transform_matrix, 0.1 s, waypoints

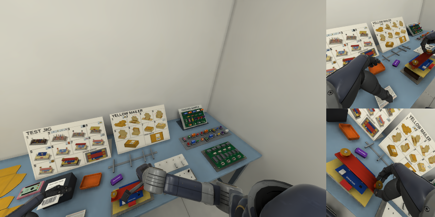R 409 -34 103, 0 -1 -100, 97 22 0, 25, tips 15 26 125, 24 66 126, 7 66 125, -10 43 56, -22 41 51. L 412 304 147, 0 -56 -83, -94 29 -19, 96, tips 15 12 123, 21 -106 124, 4 -106 125, -13 -107 122, -28 -104 102. Base. Camera 116 -30 714, 80 -30 -53, -35 -94 0
right matrix: -0.225 0.974 0.000 0.409 0.974 0.225 -0.015 -0.034 -0.015 -0.003 -1.000 0.103; gripper: 0.025; thumb: 0.015 0.026 0.125; index: 0.024 0.066 0.126; middle: 0.007 0.066 0.125; ring: -0.010 0.043 0.056; little: -0.022 0.041 0.051
left matrix: -0.342 -0.940 -0.004 0.412 -0.775 0.285 -0.564 0.304 0.531 -0.190 -0.826 0.147; gripper: 0.096; thumb: 0.015 0.012 0.123; index: 0.021 -0.106 0.124; middle: 0.004 -0.106 0.125; ring: -0.013 -0.107 0.122; little: -0.028 -0.104 0.102
base: 0.000 0.000 0.000

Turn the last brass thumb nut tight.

right matrix: -0.785 0.619 0.002 0.406 0.619 0.785 -0.013 -0.035 -0.010 -0.009 -1.000 0.101; gripper: 0.033; thumb: 0.015 0.022 0.124; index: 0.024 0.069 0.126; middle: 0.006 0.069 0.125; ring: -0.010 0.041 0.062; little: -0.022 0.039 0.056
left matrix: -0.341 -0.940 0.000 0.412 -0.780 0.283 -0.558 0.304 0.525 -0.190 -0.830 0.147
base: -0.001 0.001 0.000
